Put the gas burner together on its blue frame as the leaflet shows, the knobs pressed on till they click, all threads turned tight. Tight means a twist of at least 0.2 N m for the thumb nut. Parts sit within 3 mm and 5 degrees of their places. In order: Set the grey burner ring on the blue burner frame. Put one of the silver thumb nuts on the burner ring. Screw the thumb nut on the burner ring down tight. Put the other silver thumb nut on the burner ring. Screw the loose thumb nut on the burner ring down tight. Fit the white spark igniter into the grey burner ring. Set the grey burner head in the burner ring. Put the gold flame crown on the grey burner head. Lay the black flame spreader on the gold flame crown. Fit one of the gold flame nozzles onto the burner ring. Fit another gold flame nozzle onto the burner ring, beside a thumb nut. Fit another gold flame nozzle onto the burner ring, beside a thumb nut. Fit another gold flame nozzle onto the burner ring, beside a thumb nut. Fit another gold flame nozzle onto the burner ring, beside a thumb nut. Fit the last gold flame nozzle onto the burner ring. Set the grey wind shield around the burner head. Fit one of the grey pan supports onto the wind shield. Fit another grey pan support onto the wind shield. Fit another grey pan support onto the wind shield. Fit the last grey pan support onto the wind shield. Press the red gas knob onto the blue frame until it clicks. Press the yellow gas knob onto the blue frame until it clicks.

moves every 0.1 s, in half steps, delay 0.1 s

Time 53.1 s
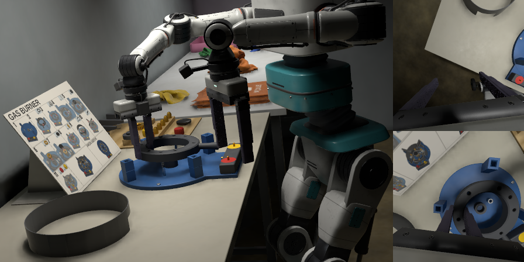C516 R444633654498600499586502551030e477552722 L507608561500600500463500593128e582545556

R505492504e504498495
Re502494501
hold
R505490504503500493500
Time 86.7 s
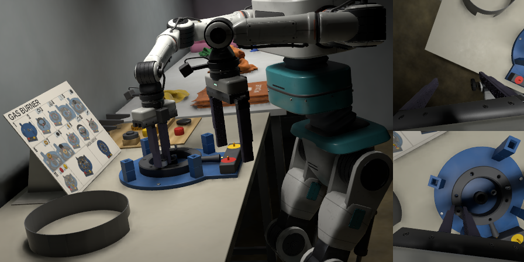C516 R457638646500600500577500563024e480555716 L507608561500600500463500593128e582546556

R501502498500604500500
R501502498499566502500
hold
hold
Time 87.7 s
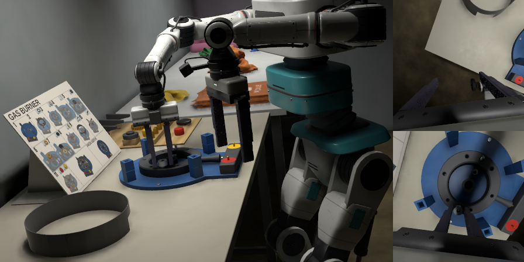C516 R457638645500600500600500508036e480554715 L507608561500600500463500593128e582546556

hold
R499498502499476502500
R500498500499434502500
R500500500500406500500
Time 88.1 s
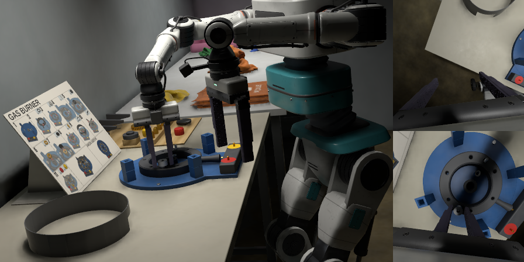C516 R457638646499600500598501521036e480554716 L507608561500600500463500593128e582546556

R500502500501396498500
R498500499500396500500
R500500500500396500500
R502500501500396500500
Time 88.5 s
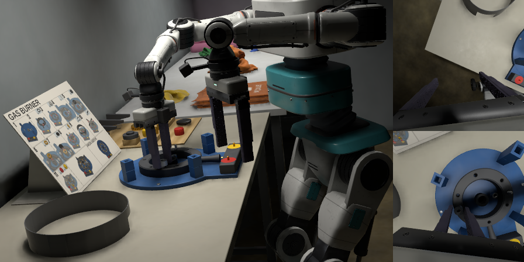C516 R457638646500600499555501583036e480556716 L507608561500600500463500593128e582546556

R500500500500394500500
R500500500499394502500
R500500500499396502500
R500500500500396500500
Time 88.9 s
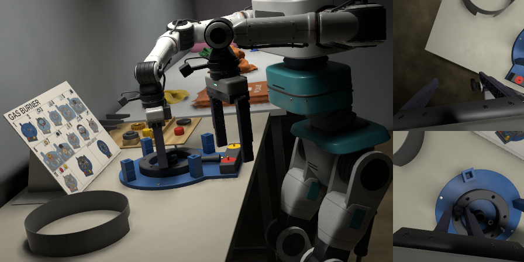C516 R457638646500600499480501598036e479557716 L507608561500600500463500593128e582546556

R500500500500396500500
R500500500500396500500
R500500500500396500500
R500500500500394500500
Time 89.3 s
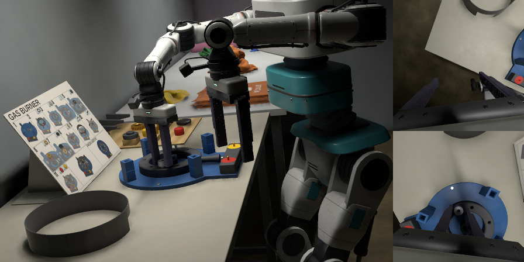C516 R457638646501600500417501555036e479558717 L507608561500600500463500593128e582546556

R500500500500394500500
R500500500500396500500
R500500500500396500500
R500500500500396500500
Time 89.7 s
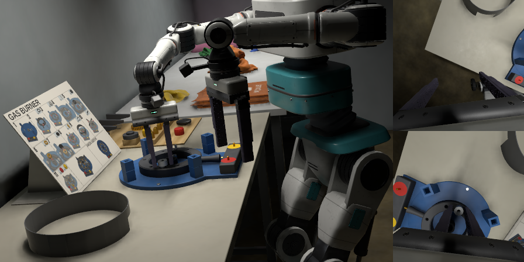C516 R457638646501600500402501480036e479559716 L507608561500600500463500593128e582546556

R500500500500396500500
R500500500500394500500
R500500500500394500500
R500500500500396500500
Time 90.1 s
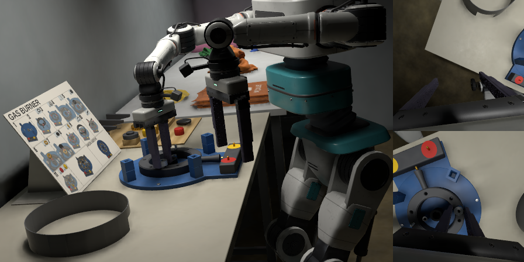C516 R457638646501600500445501416036e480560716 L507608561500600500463500593128e582546556

R500500500500396500500
R500500500500418500500
R500502500500460500500
hold
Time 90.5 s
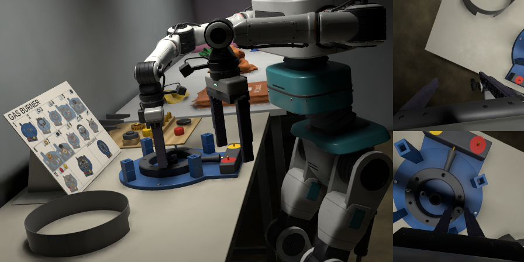C516 R457638646500600501507500400036e480560716 L507608561500600500463500593128e582546556

R500500500
R500500500500502500464
hold
hold
hold
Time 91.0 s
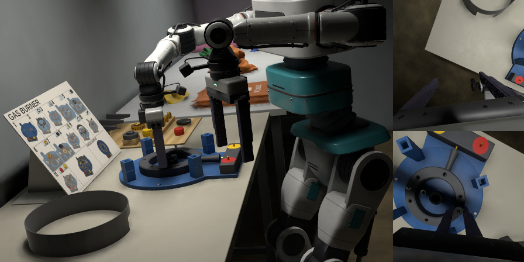C516 R457638646500600500508500400024e480560716 L507608561500600500463500593128e582546556

hold
hold
R500500500500522500500
R500500500500564500500
R500500500500594500500
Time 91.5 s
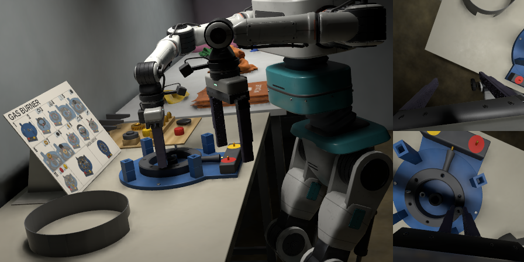C516 R457638646500600500495500400024e480560716 L507608561500600500463500593128e582546556

R500500500500604500500e500492500
R500500500500604500500
R502500501500604500500
R502500501500604500500
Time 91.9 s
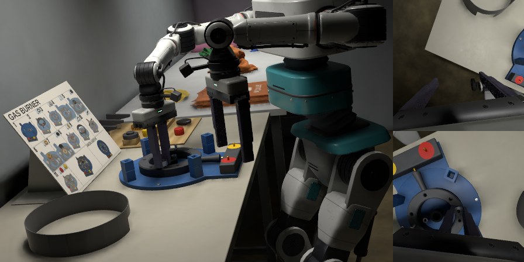C516 R457638646500600500427500432024e480559716 L507608561500600500463500593128e582546556

R502500501500604500500
R502500501500604500500
R502500501500604500500
R502500501500604500500
